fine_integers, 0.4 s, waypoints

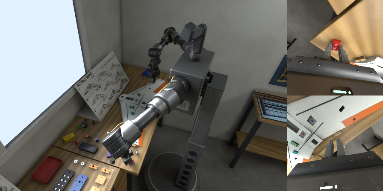R 402 -286 171, 0 0 -100, -37 -93 0, 12. L 232 422 21, -24 -27 -93, 75 -66 0, 23. Base. Camera -103 1012 1116, 33 -71 -62, -89 -45 4
40248,-28603,17148,30860,-5859,25,1171,23162,42193,2124,26920,12124,-4999,2273,0,0,0

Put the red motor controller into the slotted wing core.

40234,-28607,17153,30861,-5859,27,1171,23268,42341,2909,26886,12182,-4982,0,0,2,0
